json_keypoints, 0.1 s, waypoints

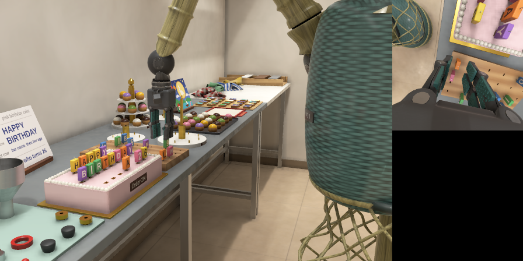R 584 -320 128, 1 1 -100, 90 -44 1, 34. Base. Camera 542 972 447, -5 -97 -23, -100 6 0
{"arm": {"points": [582.8, -320.7, 248.0, 559.4, -308.1, 127.8, 608.3, -331.9, 128.1]}, "base": [0.0, 0.0, 0.000]}

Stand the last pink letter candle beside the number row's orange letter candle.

{"arm": {"points": [561.8, -364.5, 217.5, 538.1, -352.7, 97.4, 587.0, -376.5, 97.7]}, "base": [0.6, 0.0, 0.000]}
